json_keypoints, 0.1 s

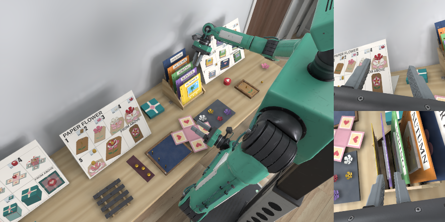R 630 -344 1021, -1 58 -81, 97 -18 -14, 18. L 379 40 1031, 99 3 14, 9 -88 -46, 66. Base. Camera 112 671 2068, 34 -48 -81, -80 -60 1
{"right": {"points": [630.9, -413.7, 1118.4, 611.7, -340.4, 1023.5, 648.7, -347.3, 1018.2]}, "left": {"points": [260.3, 37.3, 1014.6, 382.9, 2.3, 1011.3, 375.3, 78.5, 1051.3]}, "base": [0.0, 0.0, 0.000]}

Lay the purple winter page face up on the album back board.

{"right": {"points": [631.0, -395.0, 1094.2, 611.9, -321.8, 999.1, 648.9, -328.8, 993.9]}, "left": {"points": [261.3, 37.5, 994.1, 381.0, 15.7, 1006.2, 376.1, 53.2, 1033.1]}, "base": [-0.1, -0.1, 0.000]}
